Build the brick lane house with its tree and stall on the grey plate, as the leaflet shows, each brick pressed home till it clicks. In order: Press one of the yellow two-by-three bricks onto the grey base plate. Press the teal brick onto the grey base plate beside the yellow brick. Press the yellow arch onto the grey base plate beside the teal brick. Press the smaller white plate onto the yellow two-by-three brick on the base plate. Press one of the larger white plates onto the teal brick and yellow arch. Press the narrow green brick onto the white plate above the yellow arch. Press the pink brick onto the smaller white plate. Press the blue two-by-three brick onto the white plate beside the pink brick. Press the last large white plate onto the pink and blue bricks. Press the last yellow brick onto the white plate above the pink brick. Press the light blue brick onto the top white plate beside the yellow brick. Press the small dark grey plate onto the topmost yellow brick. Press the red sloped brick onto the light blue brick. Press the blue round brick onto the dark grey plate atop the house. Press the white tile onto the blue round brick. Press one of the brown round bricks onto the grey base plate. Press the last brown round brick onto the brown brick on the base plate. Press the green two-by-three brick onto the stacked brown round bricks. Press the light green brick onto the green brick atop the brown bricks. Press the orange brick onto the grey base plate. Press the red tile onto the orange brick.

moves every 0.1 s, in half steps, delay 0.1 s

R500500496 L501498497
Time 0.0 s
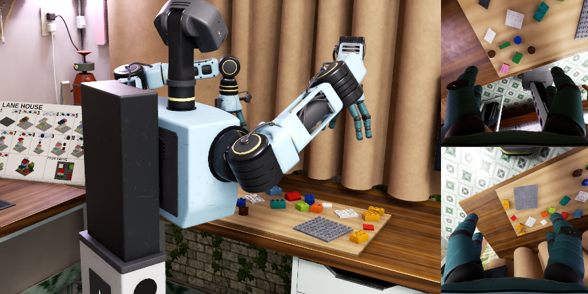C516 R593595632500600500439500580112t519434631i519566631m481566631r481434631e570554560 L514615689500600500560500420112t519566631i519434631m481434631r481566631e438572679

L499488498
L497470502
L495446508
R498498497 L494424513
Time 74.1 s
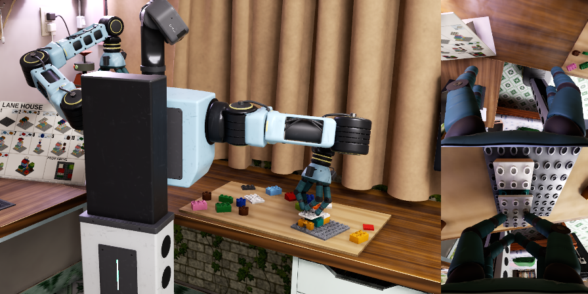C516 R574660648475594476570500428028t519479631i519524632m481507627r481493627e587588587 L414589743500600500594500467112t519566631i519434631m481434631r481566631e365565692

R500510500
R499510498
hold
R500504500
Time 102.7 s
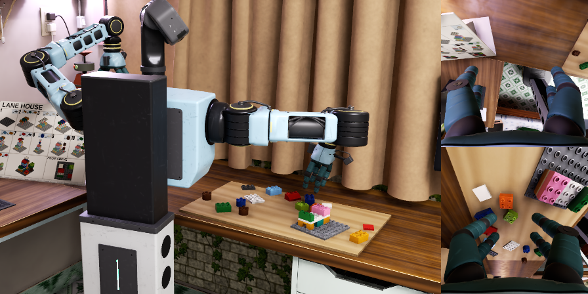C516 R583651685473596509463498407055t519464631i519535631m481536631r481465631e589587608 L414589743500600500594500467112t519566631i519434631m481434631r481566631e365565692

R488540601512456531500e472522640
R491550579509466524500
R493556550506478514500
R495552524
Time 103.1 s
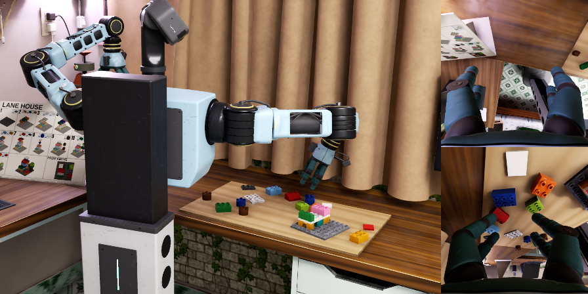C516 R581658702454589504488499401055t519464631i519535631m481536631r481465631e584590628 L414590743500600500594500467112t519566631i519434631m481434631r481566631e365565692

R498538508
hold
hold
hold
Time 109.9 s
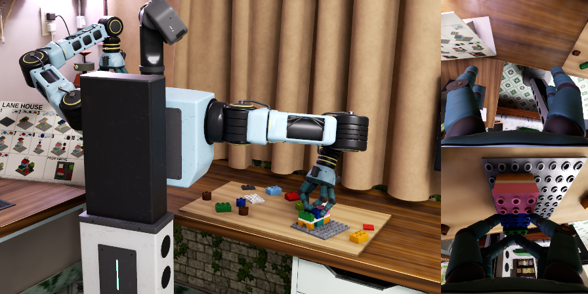C516 R577662652469589467570498428041t518473630i519530631m481506625r481495625e588589597 L413590743500600500594500467112t519566631i519434631m481434631r481566631e365565692

hold
R501506496t500519495i500468489m500491495r500509495
R501496496t500506499i500489498m500497499r500503499
R501492496t500499500i500501500m500501500r500499500
R501488496t500497500i500503500m500503500r500497500
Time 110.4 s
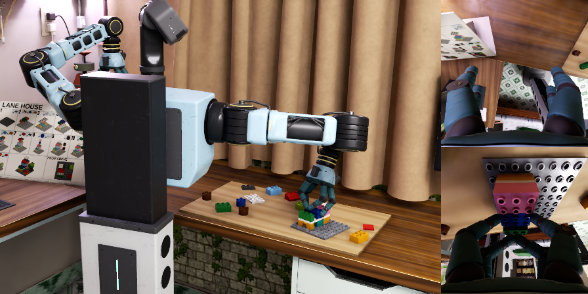C516 R577661652468589467570498428044t518472630i519532631m481507625r481493625e588589597 L414590743500600500594500467112t519566631i519434631m481434631r481566631e365565692

R501472498t500496500i500505500m500505500r500495500
R495456503500496500500t500490501i500509500m500521504r500479504
R474450530501480498500t500490501i500507500m500523505r500477505e505488531
R452456563503458497500t500497501i500501500m500520505r500479505e505486573
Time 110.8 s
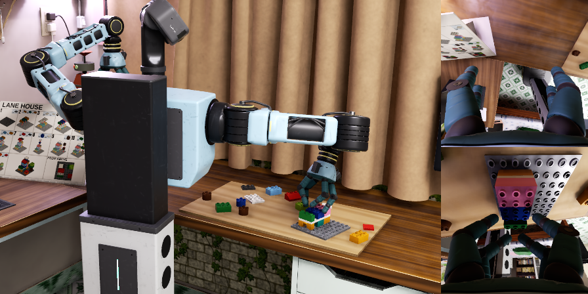C516 R576655654470589466573499432061t518462631i519540631m481526629r481475629e588588597 L414589743500600500594500467112t519566631i519434631m481434631r481566631e365565692

R429468595505438497500i500497500m500512503r500487503e500488617
R415482614507424496500i500496500m500507501e490490641
R404492623509418499500r500496500e477490658
R399498626511414499500r500498500e461492662
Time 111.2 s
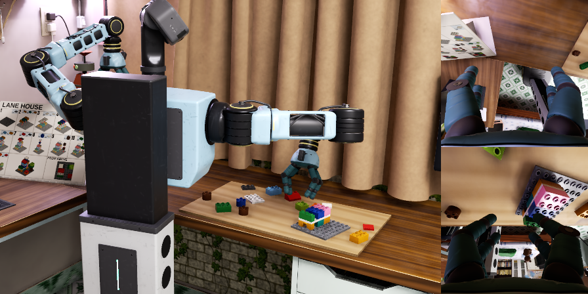C516 R565653669484590460592499460056t518464631i519536631m481534631r481466631e588587617 L414590743500600500594500467112t519566631i519434631m481434631r481566631e365565692

R399504626511414499500e448496658
R401510625510414501500r500499500
R405518619510418501500
R412524609510424503500
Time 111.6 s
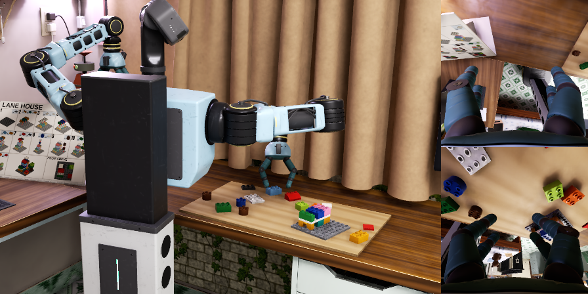C516 R551654689502592461600500505056t518464631i519536631m481535631r481465631e578586641 L414590743500600500594500467112t519566631i519434631m481434631r481566631e365565692

R425532594510434503500
R440538574510448503500
R460544548508466502500
R480544525506480502500
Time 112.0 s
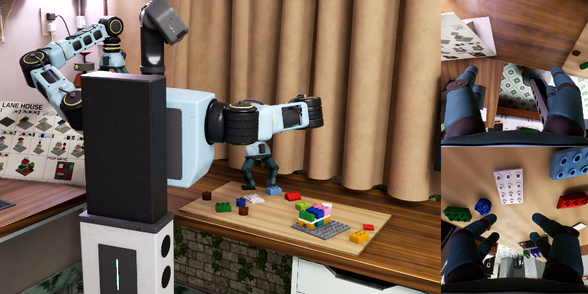C516 R540659702512593467593500536055t518464631i519536631m481535631r481465631e568589654 L414590743500600500594500467112t519566631i519434631m481434631r481566631e365565692

R493534510
R499520502
hold
hold
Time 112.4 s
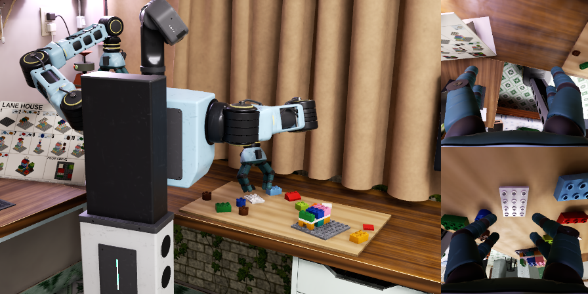C516 R539663703513594468592500540055t518464631i519536631m481535631r481465631e566591655 L414590743500600500594500467112t519566631i519434631m481434631r481566631e365565692

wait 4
R501500496
hold
hold
hold
R501512498t501504500i500496500m500496500r500504500
R501524498t501507499i500490499m500490499r500510499
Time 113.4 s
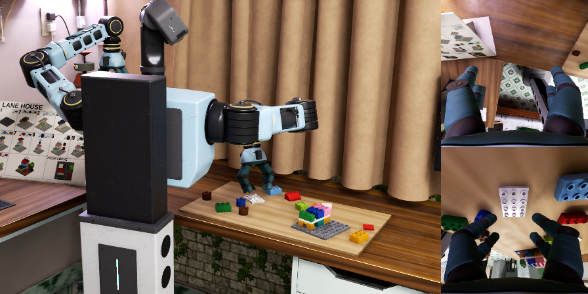C516 R539664703513594469592500539054t518465631i519535631m481535631r481465631e566591655 L414590743500600500594500467112t519566631i519434631m481434631r481566631e365565692

R499532498t500503500i500496500m500497500r500503500
R501532498t500508499i500488498m500488498r500512498
R501524498t500499500i500502500m500502500r500498500
R501518498
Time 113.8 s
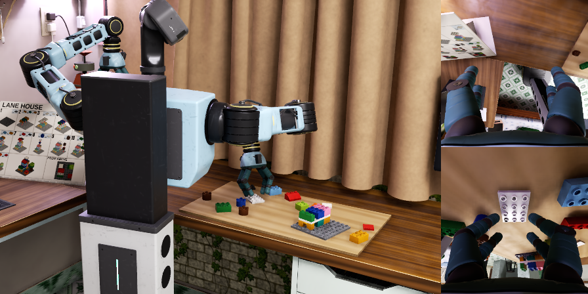C516 R539668703513594469592500539039t519472631i519527630m481526630r481473630e565594655 L414590743500600500594500467112t519566631i519434631m481434631r481566631e365565692

R501510498500500500500m500506501
Rr500497501
hold
hold
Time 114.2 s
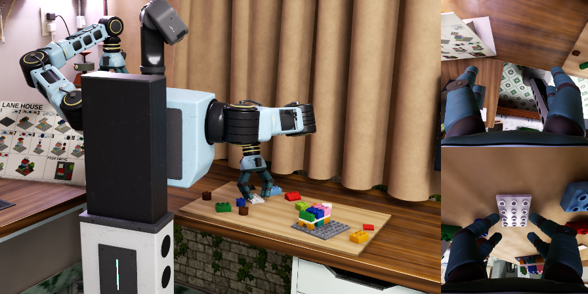C516 R539670704513594468592500539047t519469631i519531631m481531631r481468631e565594656 L414590743500600500594500467112t519566631i519434631m481434631r481566631e365565692

Rt500505500i500494500m500494500r500506500
Rt500511500i500488500m500488500r500512500
Rt500511500m500488500r500512500
Rt500511500i500488500m500488500r500512500
Rt500503499i500494498m500495498r500506498
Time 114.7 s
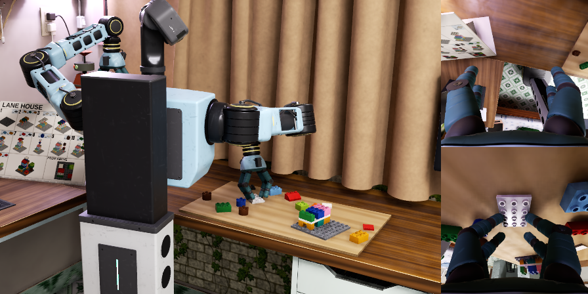C516 R539670704513594469592500539029t519477631i519523631m481521631r481479631e565594656 L414590743500600500594500467112t519566631i519434631m481434631r481566631e365565692

Ri500494498m500496498r500504498
Rt500505498i500490497m500495498r500505498
R501498498t500508498i500489497m500494498r500506498
R499494498m500495499r500505499
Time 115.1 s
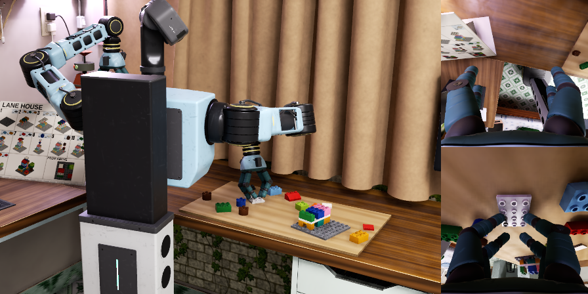C516 R539670704513594469592500539028t519477631i519522631m481515629r481485629e565594656 L414590743500600500594500467112t519566631i519434631m481434631r481566631e365565692

R499490498i500488497m500496499r500504499
R501486498t500509498i500487496m500497499r500503499
R501484496t500510498i500485496m500496499r500504499
R501484496t500511497i500484495m500496498r500504498
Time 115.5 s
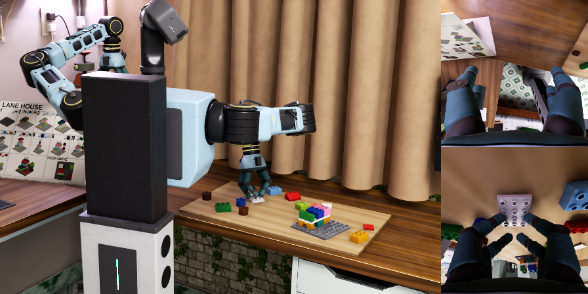C516 R539668704513594468592500539028t519478631i519522631m481510628r481491628e565593655 L414590743500600500594500467112t519566631i519434631m481434631r481566631e365565692

R501488498i500482494m500495498r500504498
R501492498t500512496i500481493m500496498r500504498
Rt500513496i500479493m500495498r500505498
hold
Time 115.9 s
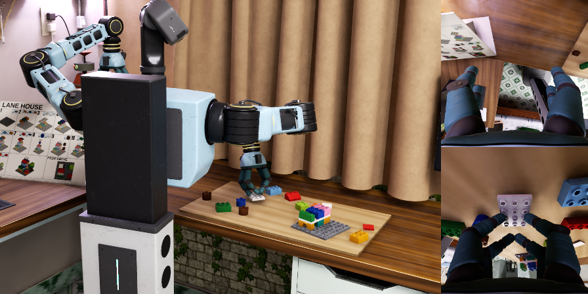C516 R539667703513594468592500539028t519479631i519523631m481506627r481494627e565593655 L414590743500600500594500467112t519566631i519434631m481434631r481566631e365565692

hold
R501488496500502500500
R504478493500504500500
R513464485500510500500
R522458475500518500500
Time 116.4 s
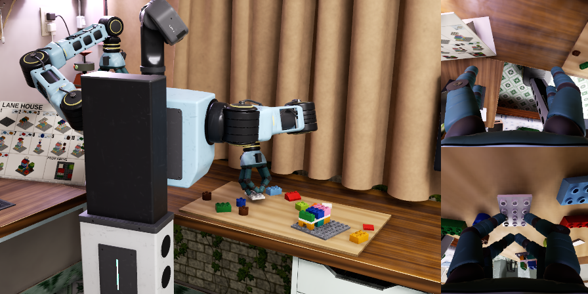C516 R539665703513594468592500538028t519479631i519523632m481506627r481494627e567592654 L414590743500600500594500467112t519566631i519434631m481434631r481566631e365565692

R533456462500526500500
R540456450500534500500t500514496i500477492m500495498r500505498
R549460442500540500500t500517494i500474490m500491496r500509496
R551466436498542499500t500519493i500470487m500488494r500512494
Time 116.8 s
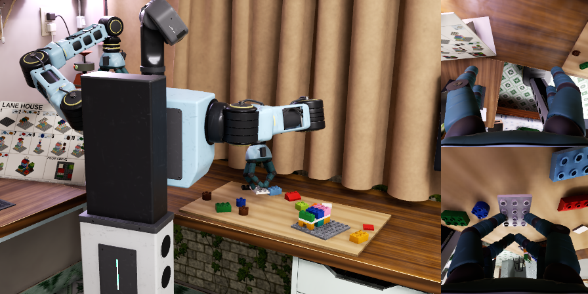C516 R545658696508594467597500522028t519479631i519523632m481506627r481494627e574589647 L414590743500600500594500467112t519566631i519434631m481434631r481566631e365565692

R553472435498544499500t500521492i500467485m500485492r500515492
R553476435498544499500t500523490i500465483m500484490r500516490
R556480433498546501500i500464482m500483490r500517490
R556482433499546502500t500524490i500463481m500482489r500518489
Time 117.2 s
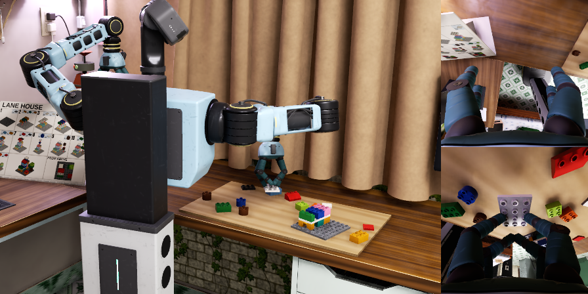C516 R552654688501594466600500502028t519479631i519523632m481505626r481495626e581587635 L414590743500600500594500467112t519566631i519434631m481434631r481566631e365565692

R556484433500546500500t500525489i500462480m500481488r500519488
R554486433500546500500i500461479r500520487
R554488433498546499500
R554490433498546499500
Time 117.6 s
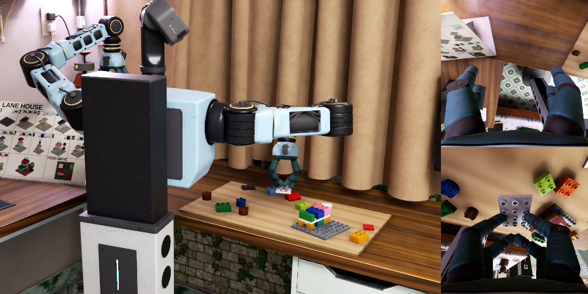C516 R561652678492594468597500477028t519479631i519523632m481505626r481495626e587587621 L414590743500600500594500467112t519566631i519434631m481434631r481566631e365565692

R554490433498546499500
R554492433498546499500t500520492i500468486m500487493r500513493
R554494433500546500500t500518493i500472488m500491495r500509495
R553498435500544500500t500513496i500479493m500498499r500502499
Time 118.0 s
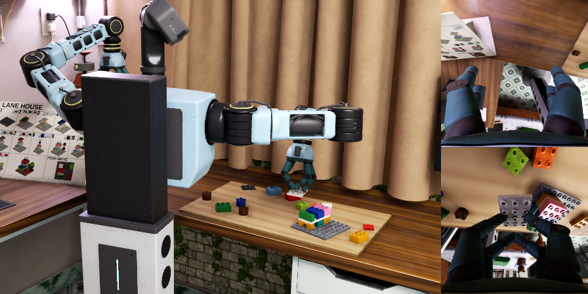C516 R569650668484594470589500454028t519479631i519523632m481505626r481495626e589587607 L414590743500600500594500467112t519566631i519434631m481434631r481566631e365565692

R550502440500540500500
R544504444498536499500
R537508453498532499500r500504498
R531512459498528499500
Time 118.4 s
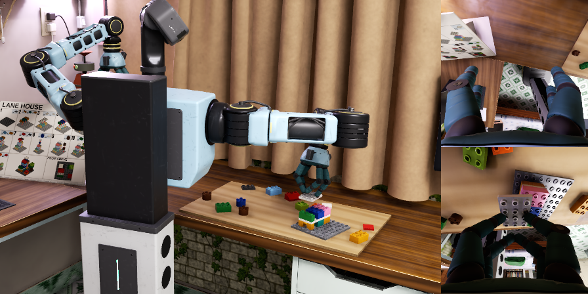C516 R578651658477594475575500434028t519479631i519523632m481506627r481494627e588587596 L414589743500600500594500467112t519566631i519434631m481434631r481566631e365565692

R521518473
R512522483
R504518493500504500500
hold
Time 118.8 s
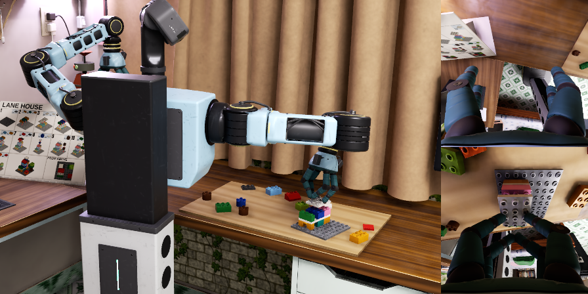C516 R580653654475594476570500428028t519479631i519523632m481506627r481494627e588588592 L414589743500600500594500467112t519566631i519434631m481434631r481566631e365565692

R499504498
hold
hold
hold
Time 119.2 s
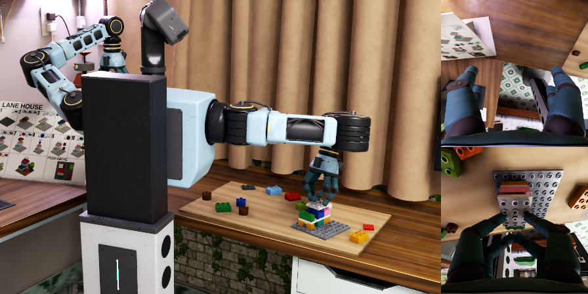C516 R580654654475594476569500428028t519479631i519523632m481506627r481494627e588588592 L414590743500600500594500467112t519566631i519434631m481434631r481566631e365565692

hold
hold
R498498499
R496498501
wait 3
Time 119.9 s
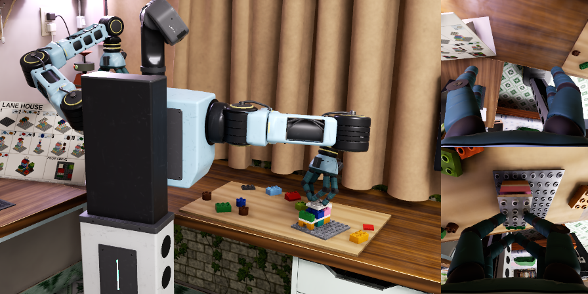C516 R580654655475594476569500428028t519479631i519523632m481506627r481494627e588588592 L414590743500600500594500467112t519566631i519434631m481434631r481566631e365565692

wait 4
R499502498499500498500
R499504498497498497500
R499506498
R499506498
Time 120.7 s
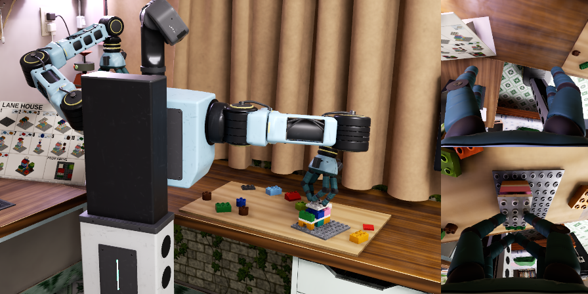C516 R580655654476594475570499428028t519479631i519523632m481506627r481494627e588588593 L414590743500600500594500467112t519566631i519434631m481434631r481566631e365565692

R499506498
R499508498
R499508498
R499508498
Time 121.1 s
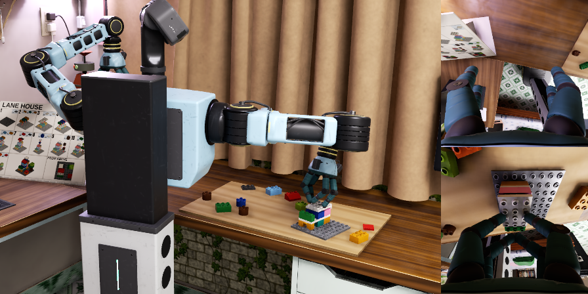C516 R580656654477594475570498428028t519479631i519523632m481506627r481494627e588588593 L414589743500600500594500467112t519566631i519434631m481434631r481566631e365565692

Rt500515495i500475491m500493497r500507497
Rt500517494i500471488m500490495r500510495
R501508498t500520493i500468486m500487493r500513493
Rt500522491i500465483m500484491r500516491
Rt500524489i500462480m500481488r500519488
Rt500525489i500460479m500480487r500520487
hold
R499514498
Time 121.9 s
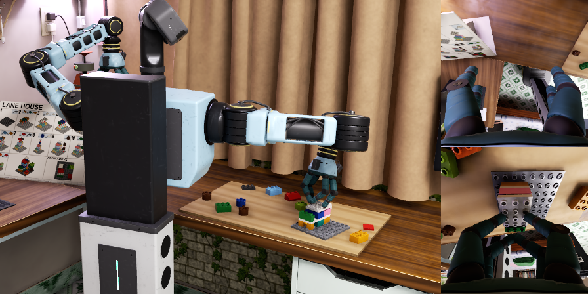C516 R580656654477594475570498428028t518479631i519523632m481505626r481495626e588588593 L414590743500600500594500467112t519566631i519434631m481434631r481566631e365565692

R499522498
R497532495
R497538495
R498538493
hold
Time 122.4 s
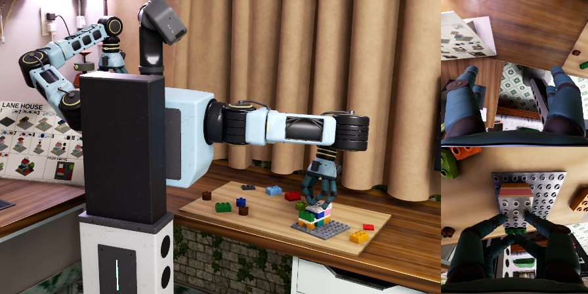C516 R580657655478595476570498428028t518480630i519525632m481505626r481495626e588588594 L413590743500600500594500467112t519566631i519434631m481434631r481566631e365565692

hold
hold
R502516494i500460480m500481488r500519488
R503500497496500505500t500516494i500469487m500490494r500510494
R503496497t500500499i500489496m500510502r500490502
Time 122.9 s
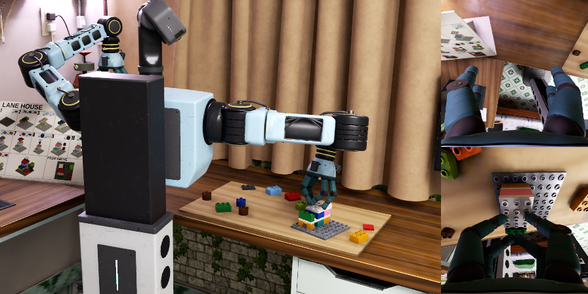C516 R580657655479595476570497428028t518480630i519525632m481505626r481495626e588588594 L413590743500600500594500467112t519566631i519434631m481434631r481566631e365565692

R503490497t500490501i500505499m500524504r500476504
R507480492500500500500t501488502i500508500m500525505r500475505
R514468481503500497500t501488501i500511500r500481503
R538468459511502491500t500495500i500506500m500509501r500491501
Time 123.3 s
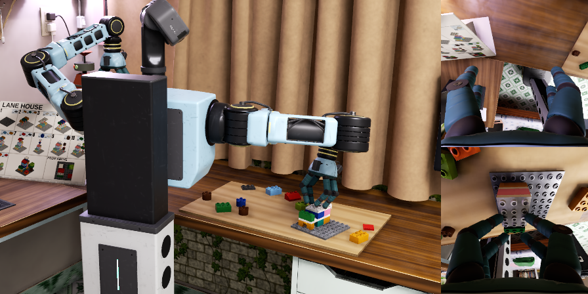C516 R581656654477594475570498428042t519470631i519528631m481526631r481474631e588588592 L414589743500600500594500467112t519566631i519434631m481434631r481566631e365565692

R561476437517504486500t500499500i500502500
R586490416523506480500t500501500e463502388 Le500500500
R601504403524508476500t500501500e452510383
R599518401525508474500
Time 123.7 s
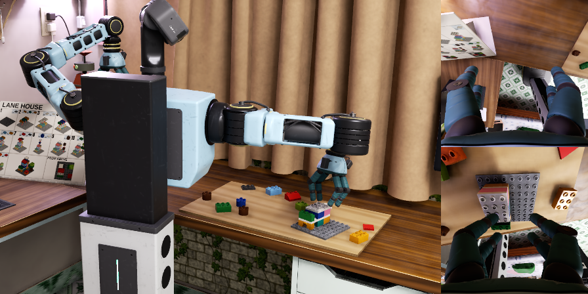C516 R593653643486598486567499426048t519468631i519532631m481531631r481469631e583588577 L414589743500600500594500467112t519566631i519434631m481434631r481566631e365565692

R591530407524506476500
R576542423519504479500
R560552441514504481500
R537554461
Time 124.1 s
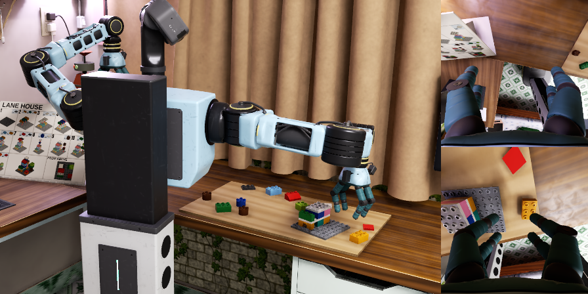C516 R605657631496600497565501424048t519468631i519532631m481531631r481469631e576589564 L414589743500600500594500467112t519566631i519434631m481434631r481566631e365565692

R519548479
R507534490503500497500
hold
hold
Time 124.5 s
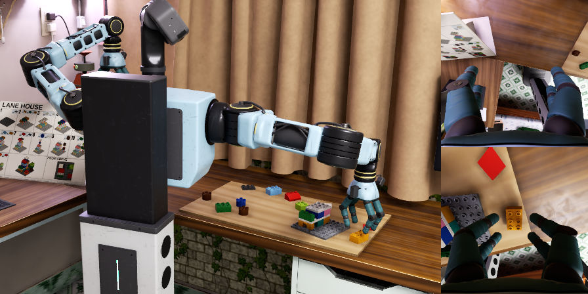C516 R609665628499600500564500424048t519468631i519532631m481531631r481469631e575589563 L414589743500600500594500467112t519566631i519434631m481434631r481566631e365565692

hold
hold
R498510499t500504500i500496500m500496500r500504500
R498522501t500506499i500491499m500490499r500510499
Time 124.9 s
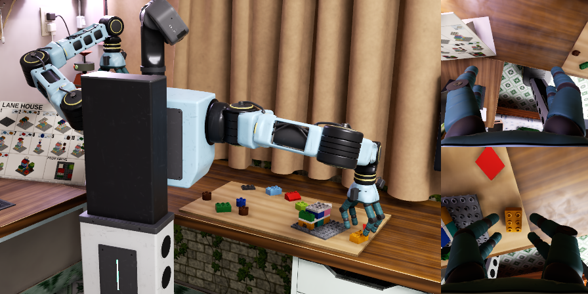C516 R609665628500600500564500424047t519468631i519532631m481531631r481469631e575589563 L414589743500600500594500467112t519566631i519434631m481434631r481566631e365565692

R498528501t500504500i500496500m500497500r500503500
R498528499t500508498i500488497m500488497r500512497
R499522498t500500501i500501500m500502500r500498500
R499516498i500503501
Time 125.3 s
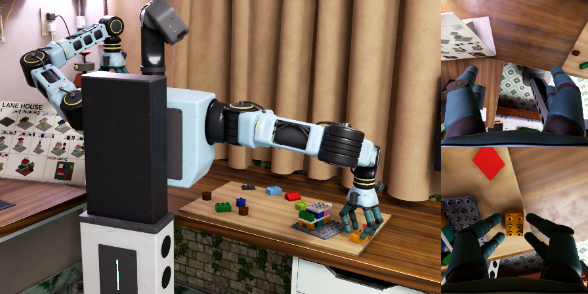C516 R609669628500600500565500424031t519476630i519523630m481522630r481478630e576588564 L414589743500600500594500467112t519566631i519434631m481434631r481566631e365565692

Rr500494501
Rm500503501
hold
hold
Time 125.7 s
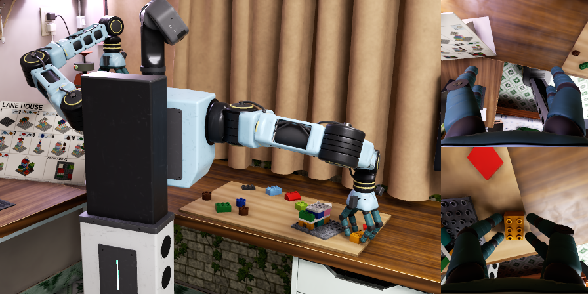C516 R609671628500600500564500424038t519473632i519527631m481528631r481473631e576588564 L414589743500600500594500467112t519566631i519434631m481434631r481566631e365565692

Rt500506499i500495500m500495500r500504500
hold
Rt500506500i500495500m500495500
Rt500504500i500495500m500495500r500504500
Rt500499500i500499500m500495500r500504500
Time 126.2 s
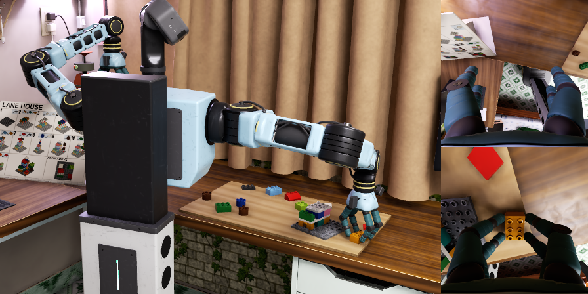C516 R609671628500600500565500424029t519478631i519524631m481523631r481476631e576588564 L414589743500600500594500467112t519566631i519434631m481434631r481566631e365565692

Rm500500499
Rt500510497i500486496m500487496r500511497
Rt500519493i500473489m500474489r500524490
Rt500525489i500463481m500464481r500535482
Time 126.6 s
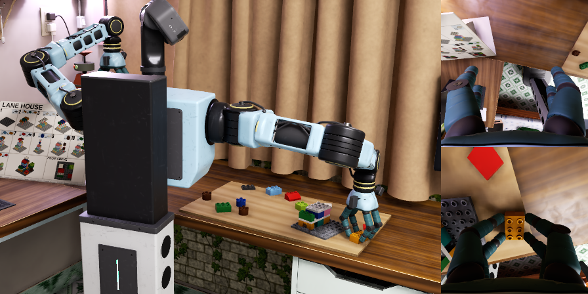C516 R609671628500600500564500424026t519479631i519522631m481521631r481479631e576588564 L414589743500600500594500467112t519566631i519434631m481434631r481566631e365565692

Ri500465482m500466482r500533483
R498496499t500522491m500467483r500532485
R498480499500498500500i500467483r500531485e495506494
R497460503500494500500t500521491e493504489
